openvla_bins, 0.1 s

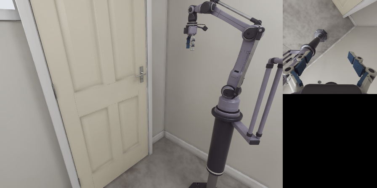R 328 -302 1036, 3 92 39, 5 -39 92, 106. Camera 1382, -3 -92 -39

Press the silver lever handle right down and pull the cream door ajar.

123 130 132 133 123 129 233
